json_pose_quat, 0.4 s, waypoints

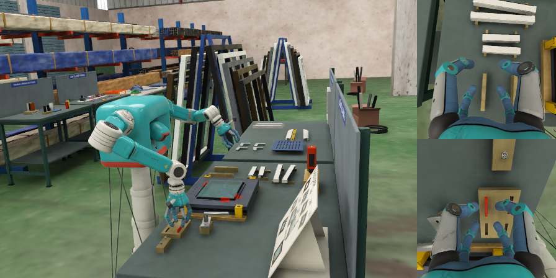R 333 -460 54, 0 0 -100, -66 75 0, 41, tips 0 -27 123, 29 0 123, 0 28 123, -28 0 123. L 441 339 177, 58 -1 -81, 57 -70 42, 60, tips 0 37 123, 37 0 123, 0 -36 123, -37 0 123. Base. Camera 772 -1847 712, -21 95 -22, 98 20 -5
{"right": {"position": [0.333, -0.460, 0.054], "rotation": [0.000, 0.352, -0.936, 0.002], "gripper": 0.041, "thumb": [0.000, -0.027, 0.123], "index": [0.029, 0.000, 0.123], "middle": [0.000, 0.028, 0.123], "ring": [-0.028, 0.000, 0.123]}, "left": {"position": [0.441, 0.339, 0.177], "rotation": [0.123, 0.879, 0.366, 0.280], "gripper": 0.060, "thumb": [0.000, 0.037, 0.123], "index": [0.037, 0.000, 0.123], "middle": [0.000, -0.036, 0.123], "ring": [-0.037, 0.000, 0.123]}, "base": [0.000, 0.000, 0.000]}

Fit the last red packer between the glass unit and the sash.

{"right": {"position": [0.333, -0.459, 0.036], "gripper": 0.026, "thumb": [0.000, -0.017, 0.123], "index": [0.023, 0.000, 0.123], "middle": [0.000, 0.020, 0.123], "ring": [-0.020, 0.000, 0.123]}, "left": {"position": [0.442, 0.339, 0.177], "middle": [0.000, -0.037, 0.123]}}
